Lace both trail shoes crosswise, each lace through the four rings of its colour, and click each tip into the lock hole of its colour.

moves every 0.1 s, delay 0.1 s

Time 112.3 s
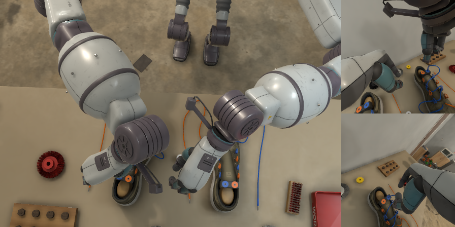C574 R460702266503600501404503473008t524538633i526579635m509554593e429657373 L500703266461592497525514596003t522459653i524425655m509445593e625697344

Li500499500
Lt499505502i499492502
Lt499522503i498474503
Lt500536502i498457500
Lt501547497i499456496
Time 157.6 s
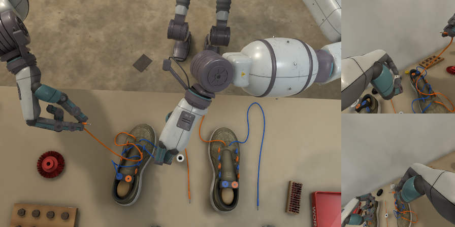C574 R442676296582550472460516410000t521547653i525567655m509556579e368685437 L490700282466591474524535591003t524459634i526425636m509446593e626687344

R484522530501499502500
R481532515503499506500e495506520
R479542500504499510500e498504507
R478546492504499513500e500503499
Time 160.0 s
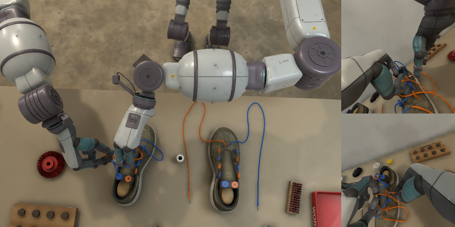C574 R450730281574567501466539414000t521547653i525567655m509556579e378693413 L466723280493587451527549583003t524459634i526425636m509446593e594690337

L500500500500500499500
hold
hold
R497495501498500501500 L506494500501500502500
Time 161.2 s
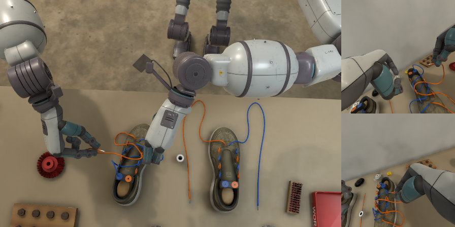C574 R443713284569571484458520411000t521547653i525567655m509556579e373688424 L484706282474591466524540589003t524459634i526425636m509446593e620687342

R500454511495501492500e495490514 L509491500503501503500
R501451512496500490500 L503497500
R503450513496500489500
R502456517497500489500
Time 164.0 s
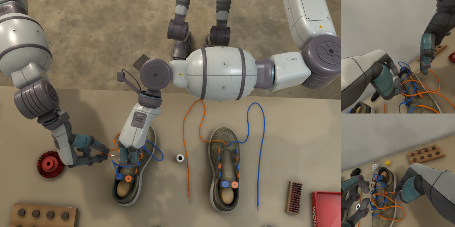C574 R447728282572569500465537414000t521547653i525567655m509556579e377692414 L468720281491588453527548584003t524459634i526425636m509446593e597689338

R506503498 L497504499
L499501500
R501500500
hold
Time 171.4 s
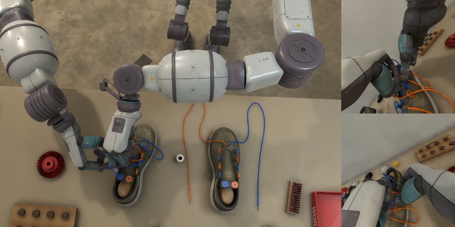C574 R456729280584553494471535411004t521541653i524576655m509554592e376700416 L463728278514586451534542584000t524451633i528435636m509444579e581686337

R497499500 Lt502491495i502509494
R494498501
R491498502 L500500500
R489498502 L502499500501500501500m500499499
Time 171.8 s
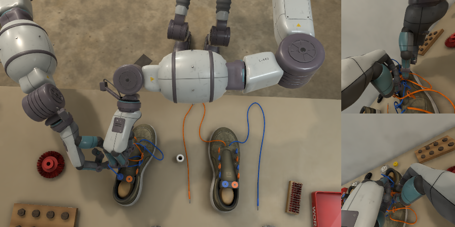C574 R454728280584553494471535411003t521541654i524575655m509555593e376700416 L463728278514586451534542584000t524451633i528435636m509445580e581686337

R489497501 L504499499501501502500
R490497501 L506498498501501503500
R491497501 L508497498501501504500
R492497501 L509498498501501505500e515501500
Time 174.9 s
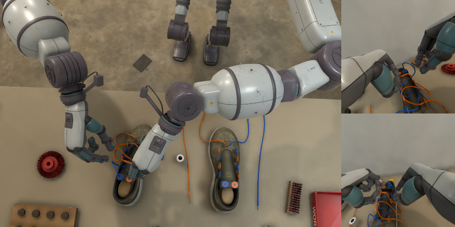C574 R453712282548580463458484411003t521541654i524575655m509555593e374688422 L471720273459589478528535590000t524451633i528435636m509444579e612700340

R512484502488504518500 L500500494508505516500
R512486501488503517500 L500500494508505515500
R512488499489503515500 L500500494507505514500
R511496496493502511500e507495488 L500500496505503510500
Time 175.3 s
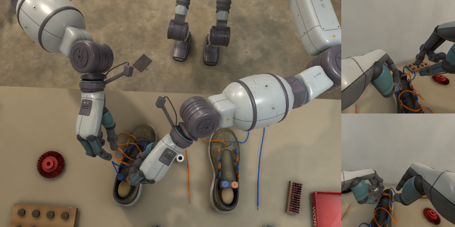C574 R457705282524581446461457418003t521541654i524575655m509555593e376686418 L470719271438578493527529592000t524451633i528435636m509444579e617708341

R510504494496501506500 L500500498503502506500
R508508492 L499499500
R506512491500500501500
R505510492
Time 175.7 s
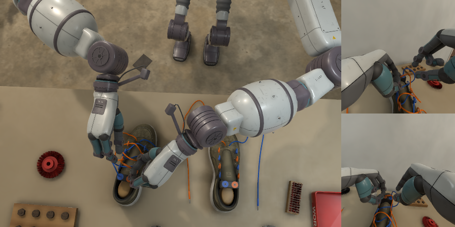C574 R461705279514579440465447423003t521541654i524575655m509555593e379685413 L470718270431572499528527592000t524451633i528435636m509444579e618712342

R505507495
hold
hold
hold
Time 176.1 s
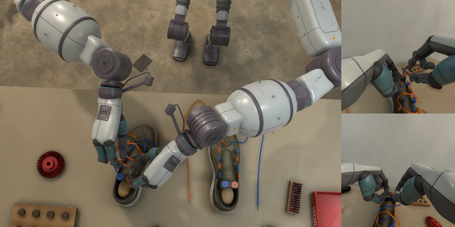C574 R463708277514579440465447423003t521541654i524575655m509555593e380686410 L470718270431572499528527592000t524451633i528435636m509444579e618712342

hold
R501502499
R502503498500501501500
R504505496
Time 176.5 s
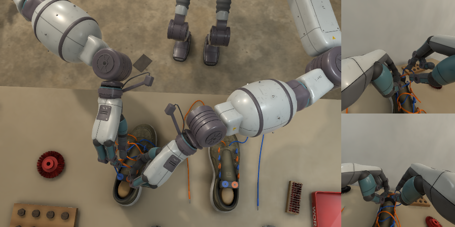C574 R463708277513579440465447423003t521541654i524575655m509555593e380687410 L470718270431572499528527592000t524451633i528435636m509444579e618712342

R505506495500501501500
R505507495500501502500
R504506496
R502505497
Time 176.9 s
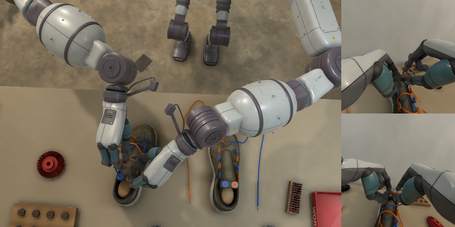C574 R465711275511579440465446423003t521541654i524575655m509555593e382687407 L470718270431572499527527592000t524451633i528435636m509444579e618712342

R501503498 L500500500
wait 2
Rt500503500i500498500
Rt500506500i500495500
hold
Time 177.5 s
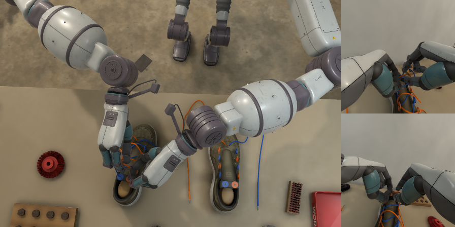C574 R466712274511579440465446423003t521541654i524575655m509555593e383688406 L470718270431572499528527592000t524451633i528435636m509444579e618712342

Rt500506500i501494500
Rt500501500i501494500
Rt500502499i500496500
Rt501507498i501494498m500500499
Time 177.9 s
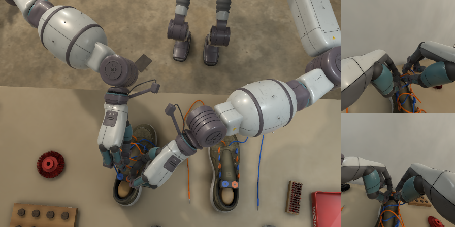C574 R466712274511579440465446423000t521546654i524570656m509555593e383688406 L470718270431572499527527592000t524451633i528435636m509444579e618712342

Rt501515496i502488496m500499496
Rt502519494i503484494
Rm500500496
Rm500500496
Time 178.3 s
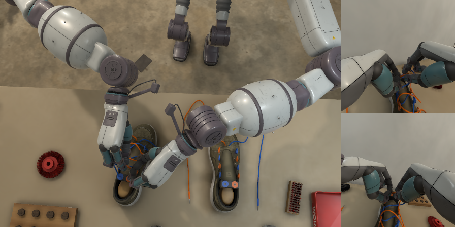C574 R466712274511579440465446423000t521548654i525568656m509554590e383688406 L470718270431572499527527592000t524451633i528435636m509444579e618712342

Rm500500496
Rm500500496
Lt501493496i501507496
Rm500500496 Lt500498499i500502499
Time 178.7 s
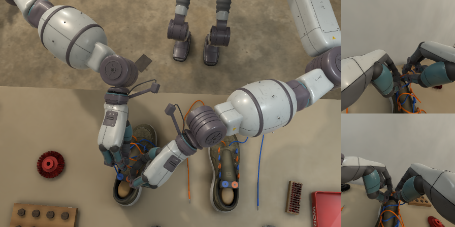C574 R466712274511579440465446423000t521548654i525568656m509554585e383688406 L470718270431572499527527592000t524451633i528435636m509444579e618712342

Lt500501500i500499500
Rm500500496
Lt500501500i500499500
Lt500502500i500498500
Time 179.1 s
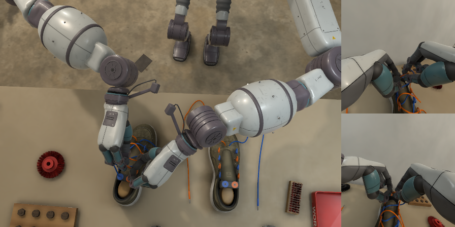C574 R466712274511579440465446423000t521549653i525568656m509554581e383688406 L470718270431572499527527592000t524452633i528434636m509444579e618712342

Rm500502499 Lt500504500i499495500m500501505
Lt500507500i499492500m500502509
Li499492500m500502509
Lt500503500m500500507
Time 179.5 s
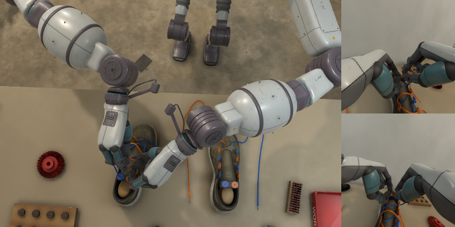C574 R466712274511579440465446423000t521549653i525568656m509555579e383688406 L470718270431572499528527592000t524454634i527431636m509445581e618712342

Lm500500505
Lm500500504
hold
L502500499
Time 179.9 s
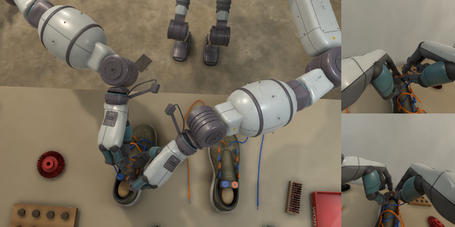C574 R466712274511579440465446423000t521549653i525568656m509556579e383688406 L470718270431572499528527592003t524459634i527424636m509446592e618712342

L505500499
R500502500 L509501498e507497501
R500503500 L512503497500499500500e509497502
R499506501500500499500 L514507496500499499500
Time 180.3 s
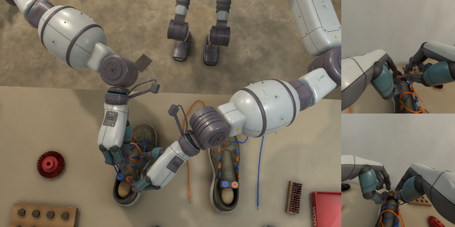C574 R466713274511579440465446423000t521549653i525568656m509556579e383688406 L472719269431572499527527592003t524459634i527424636m509446592e620711342

R498508501500499498500 L514510497501499499500
R498511502 L513514497501498499500
R498511501500499499500 L512513497501498498500
R499511501 L509510498
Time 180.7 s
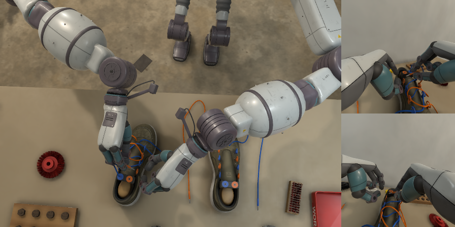C574 R465716275513579440465447423000t521549653i525568656m509556579e382690407 L478724268432573498525526593003t524459634i527424636m509446592e624713344

R499510500500500499500 L504506499
R500508500 L500504500
R500506500e500499500 L498502500500499500500
R501503500
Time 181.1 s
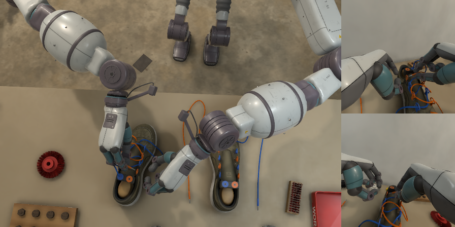C574 R465720275514579440465447423000t521549653i525568656m509556579e381693407 L480726267433574498525525593003t524459634i527424636m509446592e626714345

hold
R500500500
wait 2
R500500499 L499501500
R501501499499501500500 L497502500501499500500
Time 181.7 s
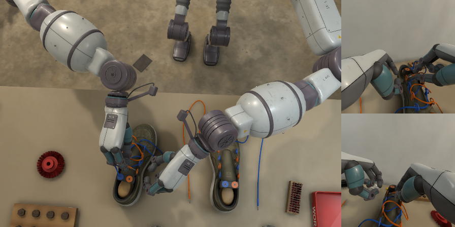C574 R465721275514579440465447423000t521549653i525568656m509556579e382692407 L480726267433574498524525594003t524459634i527424636m509446592e625714345

R504502498499502499500 L495503500
R506503497 L494504501501499500500
R507504496 L494504501
R508505496 L493504501
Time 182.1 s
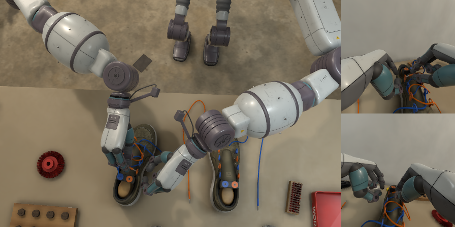C574 R466721274513578439463447424000t521549653i525568656m509556579e383693405 L478728268433574498523524594003t524459634i527424636m509446592e624715344

R507504496 L492503501
R505503497 L492504501
R503502498 L494503501e496498498
L496502501
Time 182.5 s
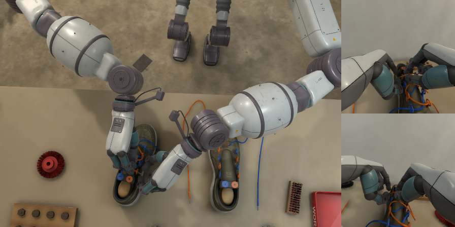C574 R469723272513578439463447424000t521549653i525568656m509556579e385694403 L474729268433574498523524594003t524459634i527424636m509446592e621717344

hold
hold
hold
Lt500498500i500502500
Lt500495500i500506500
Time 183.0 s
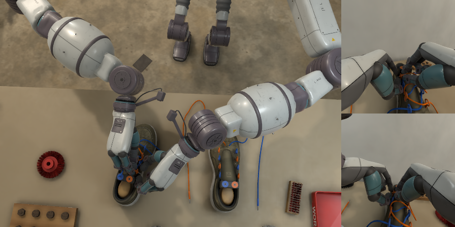C574 R470723272513578439463447424000t521549653i525568656m509556579e385694402 L473730268433574498523524594003t524459634i527424636m509446592e620716343

Li501506500
Lt500496500i501506500
Lt500497500i501506500
Lt500497500
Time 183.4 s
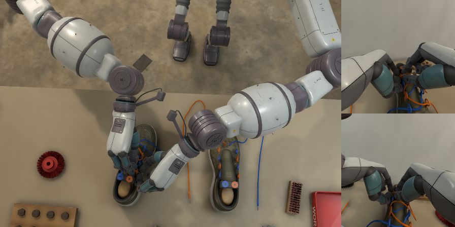C574 R470723272513578439463447424000t521549653i525568656m509556579e385694402 L473730268433574498523524594000t524454634i527430636m509446592e620716343

Lt500496500
Lt500499499i500501499
Lt501498498i501504498
Lm500500497
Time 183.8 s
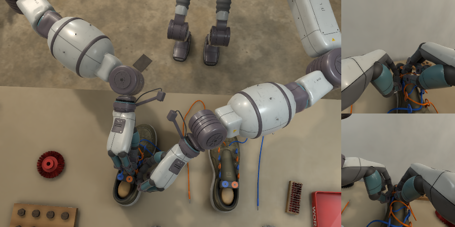C574 R470723272513578439463447424000t520549653i525568656m509556579e385694402 L474730268433574498523524594000t524451634i528434636m509446592e620716343

Lt501497498i501504498
Lt500496498i500504498m500500496
Li500505498m500500496
R500500500 Li500504498m500500496
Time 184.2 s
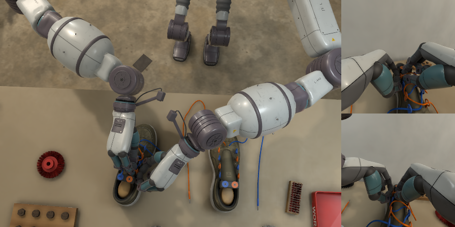C574 R470723272513578439463447424000t520549653i525568656m509556579e385694402 L473730268433574498523524594000t524452633i528435636m509446589e620716343

Li501504498m500500496
Lm500500496
Lm500500496
Lt501495498m500500496
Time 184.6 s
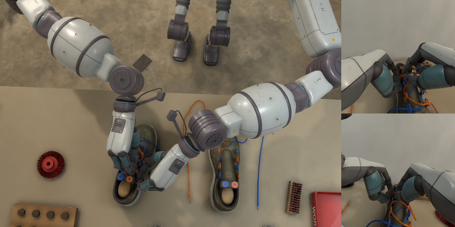C574 R470723272513578439463447424000t520549653i525568656m509556579e385694402 L473730268433574498523524594000t524452633i528435636m509446585e620716343

hold
Li501505497m500499498
Lt501495497m500499498
Lm500498498
L500499501
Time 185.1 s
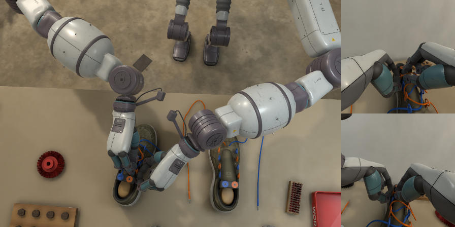C574 R470723272513578439463447424000t520549653i525568656m509556579e385694402 L473730268433574498523524594000t524451633i528435636m509445580e620716343

Lt501494497
hold
Lt501493496i501506496
Li501507496
Rt501497499i500499500 Lt501492495i501508495
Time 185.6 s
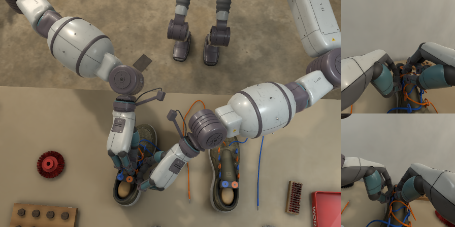C574 R470723272513578439463447424000t520549653i525568656m509556579e385694402 L474729268433574498523524594000t524451633i528435636m509444578e621716343

Rt502497499i500499500
Rt503497499i500499500
Rt502496500i500499500 Lt502491495
Rt502492501
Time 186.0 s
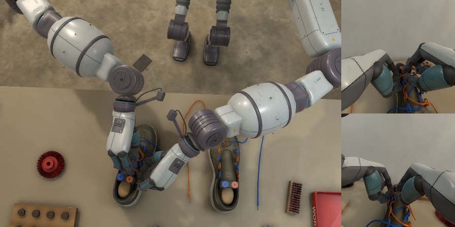C574 R470723272513578439463447424000t521545653i525569656m509556579e385694402 L473729269433574498523524594000t524451633i528435635m509444578e621716343

Rt500489501
Rt498491501
Rt497496501
hold
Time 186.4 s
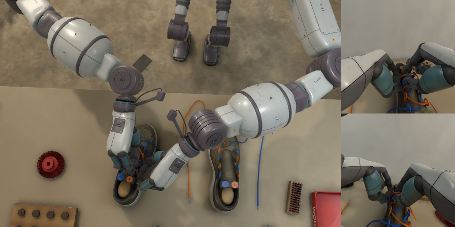C574 R470723272513578439463447424005t521537653i525569656m509556579e385694402 L473729269433574498523524594000t524451633i528435635m509444578e621716343

hold
hold
R499498502
R498496504
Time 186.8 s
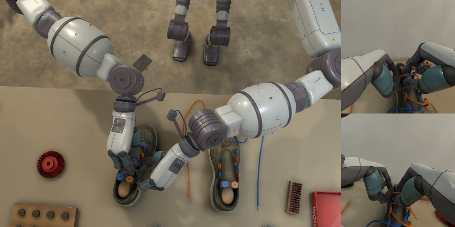C574 R470723272513578439463447424006t519536654i525569656m509556579e385694402 L474729269433574498523524594000t524451633i528435635m509444578e621716343

R497494506500501501500
R497492508
R497491508 L502500498499500497500
R496492507t500500499 L504500497498499495500
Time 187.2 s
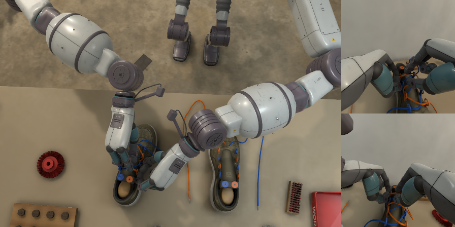C574 R469720275512578439463446424006t519536654i525568656m509556579e384693404 L474729268433574498523524594000t524451633i528435635m509444578e621716343

R496492507 L505500497498499493500
R496492506 L506501497498499492500
R496492506 L507500497497499492500
R496493506 L507501497497499492500
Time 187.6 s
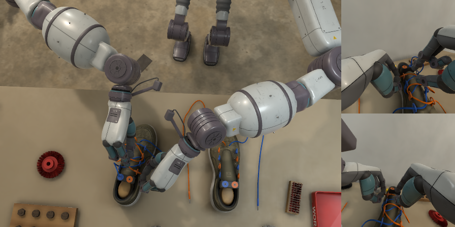C574 R467717278512578439463446424006t519536653i525568656m509556579e382692407 L476730267441581494524525594000t524451633i528435635m509444578e620712343

R498495504 L505500498498500493500
R499497502 L503500499499500495500
R499499501 L502500499
Re500496501
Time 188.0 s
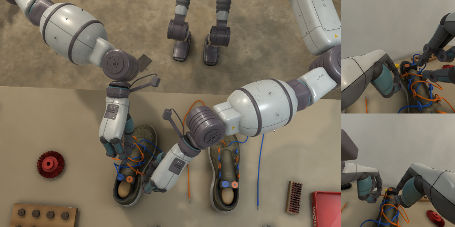C574 R466715279512578439463447424006t519536653i525568656m509556579e381691409 L479730266448585491526525593000t524451633i528435635m509444578e620709342

hold
R501499500499500500500
hold
R500500500
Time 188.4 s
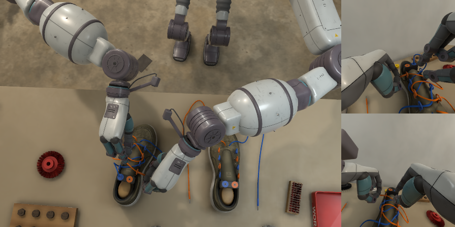C574 R466715279512578438463446425006t519536653i525568656m509556579e381690409 L479730266448585491526525593000t524451633i528435635m509444578e620708342

Rt502507500i499506499m500499510
Rt502505500i498510500 L501500499
Ri499508499m500500509 L502500498
Ri499503499m500500506 L505501497
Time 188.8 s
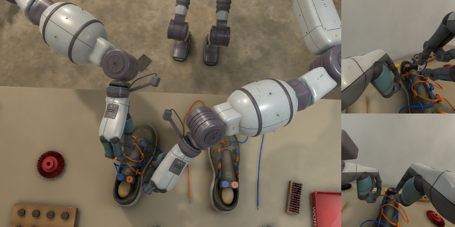C574 R466715279512578438463446425003t521541653i524574656m509555588e381690409 L479730265448585491526525593000t524451633i528435635m509444578e620708342

Rm500499504 L507501496
L508500495
L508499494500500499500
L507497493499500497500
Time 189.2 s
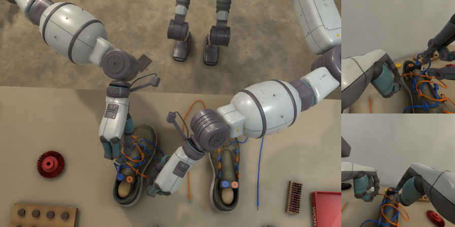C574 R466715279512578438463446425003t521541653i524575655m509554592e381690409 L482730264448585491526525593000t524451633i528435635m509444578e621709343

L506494493498501493500e497485497
L504490492497502488500e491476495
L502486491497502485500e484471494
L501485490496502483500e481470495
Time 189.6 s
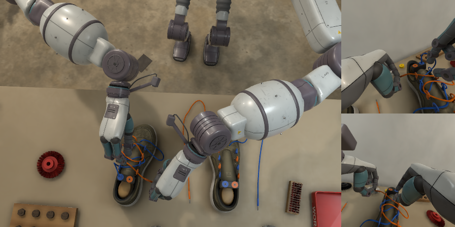C574 R466715279512578438463446425003t521541653i524575655m509554592e380691409 L485728260460591489531525592000t524451633i528435635m509444578e620703342

R499499500 L502485491496502483500e481472496
R497497499503498499500 L503484489496502484500e481474497
R494492498506496497500 L504483488496502486500e483476498
R489484498508493495500 L506481486496502489500
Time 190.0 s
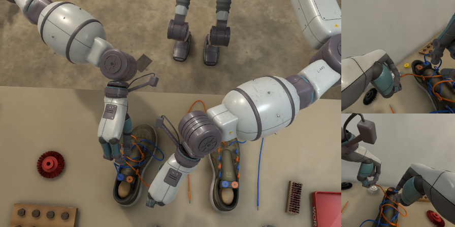C574 R465714279514579441464449422003t521541653i524575655m509554592e380690409 L487721255482597485540522589000t524451633i528435635m509444578e611691340

R486480498511491494500 L508481484497502491500
R485477497513490494500 L508480483497502493500
R486477496512490493500 L508480484497502494500
R491479496510492493500e501484503 L508483490500501498500e496493500
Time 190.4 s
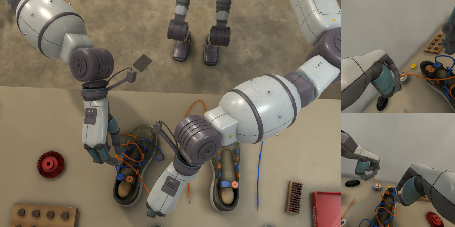C574 R460706279528586458471465411003t521541653i524575655m509554592e378683414 L491713248494598480545520587000t524451633i528435635m509444578e606684339

R499482497508494494500e504487498 L507488499505499503500e502495501
R512485497504497494500e506492493 L507493509510497510500e512502502
R520489497502501495500 L506496517514495516500e519510502
R524491497501502496500 L505500522517494518500e522515503
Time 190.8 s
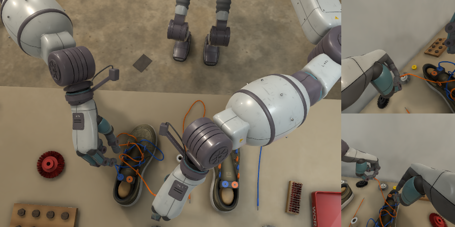C574 R462698278539586468475477406003t521541653i524575655m509554592e379678414 L493708250486598490542515590000t524451633i528435635m509444578e607682340

R524491497500502495500 L504501523517494519500e524517504
R524492498500502495500 L504500523517494519500i501507497
R523492498500502495500 L504502524518494519500
R523492497500502496500 L504502523517495519500
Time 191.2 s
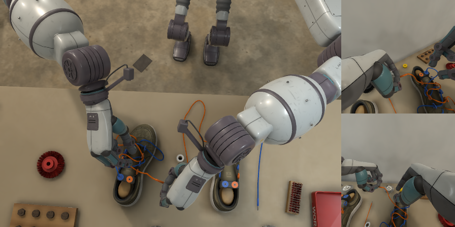C574 R471695277543584468471479407003t521541653i524575655m509554592e383676408 L494708259462592509532504595000t524451633i528435635m509444578e617689341

R523494497500502496500 L504503521516495517500
R519499496 L503502515512496513500
R515505496500501498500 L501501509507498508500
R511509495
